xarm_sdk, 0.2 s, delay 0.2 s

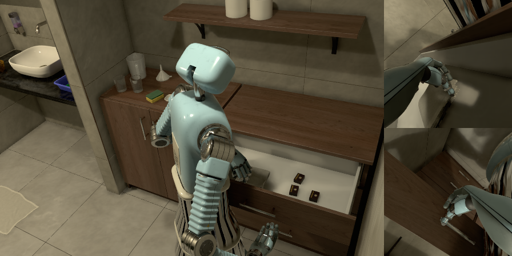R 248 -194 27, 56 59 58, 42 40 -81, 35, tips 16 63 127, 25 115 127, 7 115 127, -11 116 122, -28 119 106. L 210 121 40, 0 -2 -100, -26 96 -2, 31, tips 16 -65 127, 25 -113 127, 6 -113 127, -11 -114 122, -27 -117 106. Camera -218 -1079 1314, 16 79 -60, 96 -27 -11
right.set_servo_cartesian([247.8, -193.6, 26.8, -54.6, -1.1, -44.3])
right.set_gripper_position(279)
right.move_thumb(15.9, 63.3, 127.1)
right.move_index(25.1, 115.1, 127.2)
right.move_middle(6.9, 115.3, 127.2)
right.move_ring(-11.5, 115.8, 122.4)
right.move_little(-27.7, 118.8, 106.1)
left.set_servo_cartesian([209.9, 121.1, 39.8, -179.0, -0.1, -164.7])
left.set_gripper_position(248)
left.move_thumb(16.3, -65.4, 126.5)
left.move_index(24.8, -113.4, 126.9)
left.move_middle(6.4, -113.4, 126.9)
left.move_ring(-11.2, -113.8, 122.4)
left.move_little(-27.3, -117.1, 106.0)

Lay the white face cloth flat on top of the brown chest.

right.set_gripper_position(278)
right.move_thumb(16.2, 62.6, 127.2)
right.move_index(25.7, 116.0, 127.4)
right.move_middle(6.9, 115.0, 127.5)
right.move_ring(-11.4, 116.0, 122.4)
right.move_little(-28.0, 118.5, 106.0)
left.set_servo_cartesian([213.0, 118.0, 29.4, -179.0, 0.0, -164.7])
left.set_gripper_position(250)
left.move_thumb(16.2, -65.1, 126.3)
left.move_index(24.8, -113.5, 126.8)
left.move_middle(6.3, -112.8, 126.7)
left.move_ring(-11.2, -113.6, 122.3)
left.move_little(-27.3, -116.9, 106.0)
